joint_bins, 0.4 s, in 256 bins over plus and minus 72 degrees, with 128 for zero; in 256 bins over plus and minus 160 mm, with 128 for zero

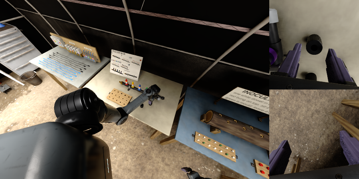R joints 7 -2 -10 92 -2 -99 12, 469 -163 925, 0 0 -100, 0 100 0, 94. L joints 12 6 25 79 -8 -93 108, 470 438 891, -1 0 -100, -81 -58 0, 48. Torso joints 597. Base. Head 73 55. Camera 181 69 1719, 16 55 -82, 96 -29 0

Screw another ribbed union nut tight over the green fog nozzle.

128 128 128 128 128 128 128 255 128 128 128 120 129 136 127 132 128 128 128 128 128 128
